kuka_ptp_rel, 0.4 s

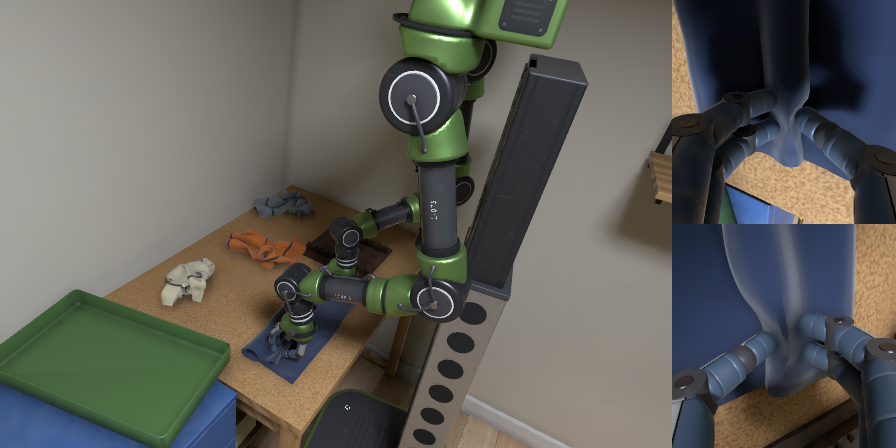R joints -45 -19 94 9 -83 51, 292 -57 40, 47 -6 -88, 87 -12 48, 16, tips 0 -14 145, 12 18 147, -12 20 147. L joints -4 -24 98 -1 -90 -4, 298 204 33, 39 -5 -92, -91 12 -39, 11, tips 0 16 146, 12 -14 148, -12 -10 148. Torso joints 816. Base. Camera -36 956 939, 25 -81 -52, -92 -37 13

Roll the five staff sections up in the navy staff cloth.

R: PTP_REL {A1 0.92, A2 0.48, A3 0.01, A4 0.58, A5 -1.55, A6 -0.84}
R: GRIP(0.0)
R: SET_thumb({thumb_x 0.0, thumb_y 11.5, thumb_z -6.8})
R: SET_index({index_x 0.0, index_y -9.4, index_z -4.6})
R: SET_middle({middle_x 0.0, middle_y -9.4, middle_z -4.3})
L: PTP_REL {A1 -0.05, A2 0.41, A3 -0.10, A4 -0.05, A5 -0.76, A6 0.07}
L: GRIP(0.0)
L: SET_thumb({thumb_x 0.0, thumb_y -2.7, thumb_z -1.8})
L: SET_index({index_x 0.0, index_y 3.4, index_z -1.6})
L: SET_middle({middle_x 0.0, middle_y 5.0, middle_z -1.5})
